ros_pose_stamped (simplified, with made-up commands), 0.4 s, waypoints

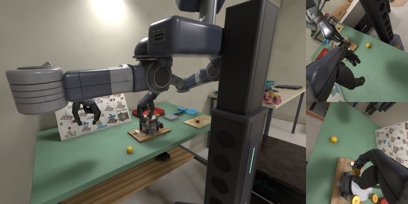R 280 102 111, 0 -11 -99, 39 92 -11, 14, tips 11 32 123, 24 58 124, 7 64 124, -10 42 56, -22 42 51. L 319 386 153, 1 0 -100, 35 94 0, 40, tips 15 -19 124, 24 -74 125, 7 -74 125, -10 -40 66, -22 -39 59. Base. Camera -311 503 388, 77 -58 -26, -60 -80 -2
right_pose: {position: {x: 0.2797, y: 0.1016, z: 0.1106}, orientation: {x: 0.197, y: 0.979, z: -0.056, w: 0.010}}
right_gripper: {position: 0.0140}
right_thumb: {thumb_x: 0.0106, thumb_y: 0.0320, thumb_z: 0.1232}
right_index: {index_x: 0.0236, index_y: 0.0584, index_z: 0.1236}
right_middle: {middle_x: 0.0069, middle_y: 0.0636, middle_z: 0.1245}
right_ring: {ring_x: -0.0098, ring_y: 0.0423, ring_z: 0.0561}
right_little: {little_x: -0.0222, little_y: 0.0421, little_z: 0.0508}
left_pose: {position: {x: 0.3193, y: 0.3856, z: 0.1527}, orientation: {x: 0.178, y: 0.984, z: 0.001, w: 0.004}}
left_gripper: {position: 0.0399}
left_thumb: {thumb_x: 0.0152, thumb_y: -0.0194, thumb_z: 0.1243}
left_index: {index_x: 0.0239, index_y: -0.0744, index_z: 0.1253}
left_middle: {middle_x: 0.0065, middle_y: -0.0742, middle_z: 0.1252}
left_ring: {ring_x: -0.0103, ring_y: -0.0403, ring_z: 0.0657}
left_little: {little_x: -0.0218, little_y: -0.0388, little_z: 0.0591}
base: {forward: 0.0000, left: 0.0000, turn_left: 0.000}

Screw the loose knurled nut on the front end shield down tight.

right_pose: {position: {x: 0.2879, y: 0.1006, z: 0.1112}, orientation: {x: 0.281, y: 0.958, z: -0.058, w: 0.009}}
right_gripper: {position: 0.0000}
right_thumb: {thumb_x: 0.0201, thumb_y: 0.0715, thumb_z: 0.1025}
right_index: {index_x: 0.0205, index_y: 0.0446, index_z: 0.1176}
right_middle: {middle_x: 0.0048, middle_y: 0.0427, middle_z: 0.1142}
right_ring: {ring_x: -0.0108, ring_y: 0.0433, ring_z: 0.0561}
right_little: {little_x: -0.0219, little_y: 0.0421, little_z: 0.0507}
left_pose: {position: {x: 0.3198, y: 0.3855, z: 0.1524}, orientation: {x: 0.178, y: 0.984, z: 0.001, w: 0.003}}
left_thumb: {thumb_x: 0.0154, thumb_y: -0.0192, thumb_z: 0.1244}
left_index: {index_x: 0.0238, index_y: -0.0745, index_z: 0.1253}
left_middle: {middle_x: 0.0068, middle_y: -0.0746, middle_z: 0.1252}
left_ring: {ring_x: -0.0103, ring_y: -0.0402, ring_z: 0.0656}
left_little: {little_x: -0.0215, little_y: -0.0388, little_z: 0.0592}
base: {forward: 0.0002, left: 0.0000, turn_left: 0.000}
